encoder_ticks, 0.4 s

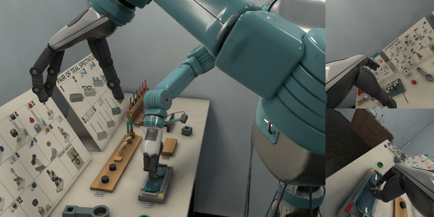R joints 56 28 -82 87 73 -40 -27, 437 -15 802, 1 6 -100, 21 97 7, 6, tips 16 33 124, 16 62 126, 6 45 63. L joints 98 58 -67 105 71 -88 44, 529 294 1177, 0 0 -100, -100 0 0, 96, tips 15 12 123, 21 -106 124, 4 -106 125. Torso joints 341. Base. Camera 383 766 1361, 3 -91 -41, -100 -4 1
2690,2363,1114,3037,2884,1598,1743,6,16,33,124,16,62,126,6,45,63,3158,2708,1291,3246,2854,1049,2548,96,15,12,123,21,-106,124,4,-106,125,341,0,0,2048

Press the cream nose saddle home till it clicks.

2698,2385,1120,3071,2884,1584,1757,7,16,32,124,16,62,126,6,44,69,3158,2707,1291,3246,2854,1049,2548,96,15,12,123,21,-106,124,4,-106,125,341,0,0,2048
